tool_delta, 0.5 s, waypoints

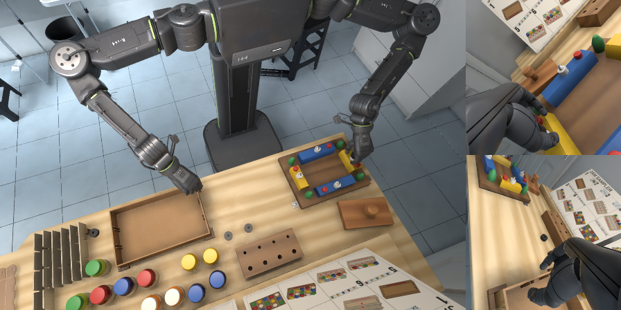R -140 770 266, 0 100 -1, 85 0 -53, 19, tips 13 17 104, 13 62 106, 5 36 62, -8 34 56, -18 33 50. L 416 805 384, 0 100 -1, -20 1 98, 17, tips 13 -18 104, 13 -59 105, 5 -36 61, -9 -34 54, -18 -33 49. Base. Camera 845, -1 90 44, 100 1 0

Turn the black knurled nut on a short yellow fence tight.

R499501501500500500499t500500500i500500500m500500500r500500499l500500500 L461485500500500500501t499500500i499499500m500500500r500501501l500499500 B500500500
